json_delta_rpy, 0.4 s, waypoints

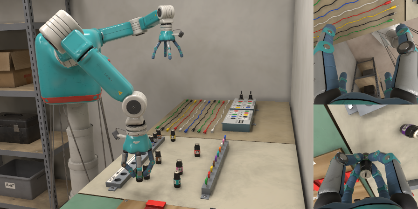R 235 -646 67, -1 0 -100, 100 -2 -1, 17, tips 0 -15 122, 15 0 122, 0 16 122, -15 0 122. L 459 108 342, 0 0 -100, 0 -100 0, 126, tips 0 73 123, 73 0 123, 0 -73 123, -73 0 123. Base. Camera 185 -1582 498, 12 97 -23, 99 -13 -5

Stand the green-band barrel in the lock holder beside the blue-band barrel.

{"right": {"position": {"x": 15.6, "y": 89.9, "z": 43.0}, "rotation": {"roll": 0.3, "pitch": 0.2, "yaw": 30.2}, "grip": 0.02, "thumb": {"thumb_x": 0.0, "thumb_y": 10.0, "thumb_z": -5.0}, "index": {"index_x": -14.0, "index_y": 0.0, "index_z": -7.0}, "middle": {"middle_x": 0.0, "middle_y": -15.1, "middle_z": -7.3}, "ring": {"ring_x": 14.9, "ring_y": 0.0, "ring_z": -7.9}}, "left": {"position": {"x": -0.2, "y": 0.4, "z": 0.1}, "rotation": {"roll": 0.0, "pitch": -0.1, "yaw": 0.0}}}
